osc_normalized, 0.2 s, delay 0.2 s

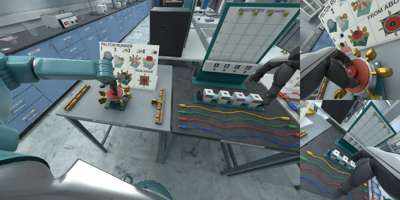R 497 -222 1148, 0 0 -100, 100 0 0, 96, tips 15 -12 123, 21 106 124, 4 106 125. L 496 376 954, 0 1 -100, -71 -71 -1, 46, tips 15 -16 124, 21 -77 126, 4 -77 125. Base. Camera 142 27 1364, 64 23 -74, 34 -94 0

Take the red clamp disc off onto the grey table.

[0.000, 0.000, 0.000, 0.000, 0.000, 0.000, -1.00, 0.000, 0.000, 0.000, 0.000, 0.000, 0.000, 0.000, 0.000, 0.000, 0.001, -0.001, -0.017, 0.000, 0.000, 0.000, 0.03, 0.000, 0.000, 0.000, 0.000, 0.000, 0.000, 0.000, 0.000, 0.000, 0.000, 0.000, 0.000]
